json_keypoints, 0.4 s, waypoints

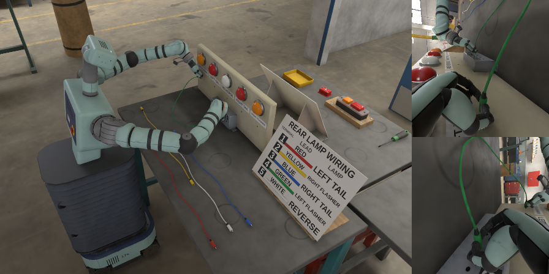R 664 -158 36, 57 4 -82, -12 99 -4, 2, tips 16 28 91, 16 47 91, 5 38 53. L 709 145 122, 57 -7 -82, 13 99 0, 2, tips 17 -28 91, 16 -47 91, 5 -38 53. Base. Camera -70 -1349 1089, 36 67 -65, 88 -48 -1
{"right": {"points": [595.3, -162.6, 134.4, 665.5, -168.9, 36.6, 662.7, -146.8, 35.8], "thumb": [16.3, 27.5, 90.7], "index": [15.6, 47.3, 91.1], "middle": [4.8, 37.7, 53.1]}, "left": {"points": [640.3, 153.9, 220.4, 710.4, 156.0, 122.4, 707.4, 134.1, 122.3], "thumb": [16.8, -27.6, 90.7], "index": [16.1, -47.2, 91.3], "middle": [5.1, -37.5, 52.7]}, "base": [0.0, 0.0, 0.000]}

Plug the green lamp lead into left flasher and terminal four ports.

{"right": {"points": [605.7, -165.6, 131.4, 675.8, -168.9, 33.5, 672.8, -149.2, 32.7], "thumb": [16.1, 45.3, 80.6], "index": [19.3, 31.8, 80.2], "middle": [4.8, 37.7, 53.2]}, "left": {"points": [651.2, 156.7, 216.6, 721.0, 156.1, 118.5, 717.9, 136.4, 118.5], "thumb": [15.9, -45.4, 80.5], "index": [18.8, -31.2, 80.3], "middle": [5.1, -37.6, 52.7]}, "base": [0.2, 0.0, 0.000]}
